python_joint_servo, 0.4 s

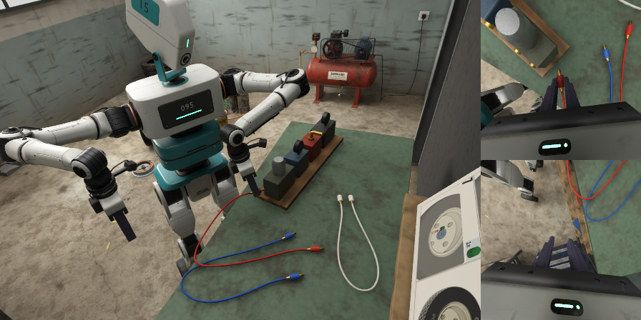R joints 129 64 -121 106 -72 90 -58, 420 -340 198, -1 2 -100, 100 10 -1, 34. L joints 102 22 -105 108 -88 88 -21, 407 99 100, 7 20 -98, 96 -28 1, 16. Torso joints 397. Base. Camera 1117 -284 853, -72 35 -60, 50 86 -11
right.servo_j([2.250, 1.124, -2.107, 1.855, -1.258, 1.573, -1.014])
right.gripper.move(0.034)
left.servo_j([1.778, 0.377, -1.825, 1.886, -1.528, 1.538, -0.374])
left.gripper.move(0.016)
torso.move(0.397)
base.move(0.000, 0.000, 0.000)

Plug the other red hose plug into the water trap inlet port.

left.servo_j([1.801, 0.242, -1.755, 2.027, -1.467, 1.568, -0.206])
left.gripper.move(0.000)
